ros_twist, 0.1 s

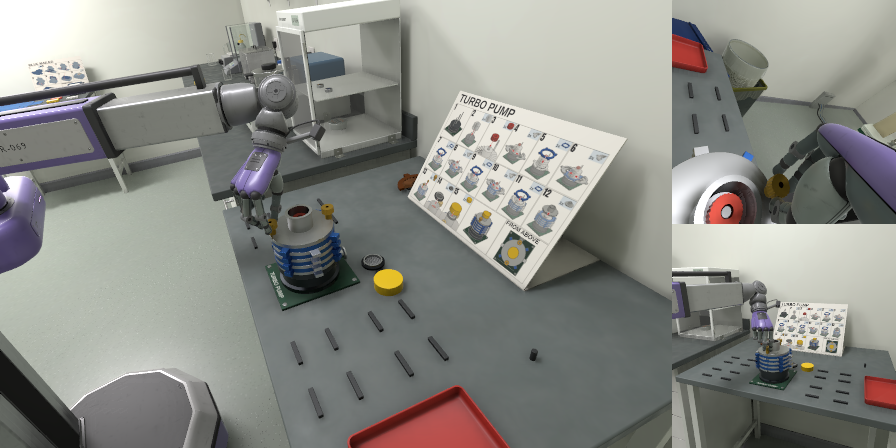R 543 -374 156, 0 0 -100, -89 -45 0, 16, tips 10 30 121, 24 65 122, 1 57 120, -8 31 74, -18 31 65. Base. Camera 359 -954 516, 41 73 -54, 83 -55 -11

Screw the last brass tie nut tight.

twist: {linear: {x: 0.000, y: -0.003, z: 0.003}, angular: {x: -0.01, y: -0.02, z: 1.62}}
gripper: {position: 0.017}
thumb: {thumb_x: 0.001, thumb_y: -0.015, thumb_z: 0.001}
index: {index_x: 0.001, index_y: 0.021, index_z: 0.003}
middle: {middle_x: -0.001, middle_y: 0.023, middle_z: 0.002}
ring: {ring_x: 0.000, ring_y: 0.000, ring_z: 0.000}
little: {little_x: 0.000, little_y: 0.000, little_z: 0.000}
cmd_vel: {linear: {x: 0.000, y: 0.000}, angular: {z: 0.00}}
